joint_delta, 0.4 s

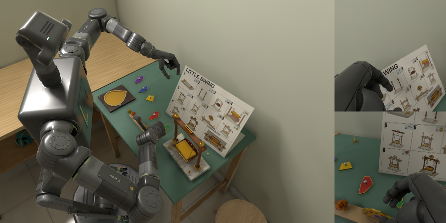R joints 60 31 -99 114 -152 35 -94, 315 80 88, -29 50 -82, 86 50 0, 22, tips 15 28 125, 24 65 126, 7 65 125, -10 40 66, -22 39 60. L joints 81 76 -77 135 -132 53 -86, 440 205 331, 28 -50 -82, -96 -22 -19, 19, tips 16 -23 124, 15 -71 126, 6 -43 74, -10 -40 66, -21 -39 60. Torso joints 354. Base. Camera 297 -648 1110, 9 63 -77, 99 -13 0

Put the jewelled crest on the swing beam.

R448463505457450496508501t500499500i500500500r500500500l500500500 L500499500500500501500499t500499500m500500500r500500500l500500500 B500500500
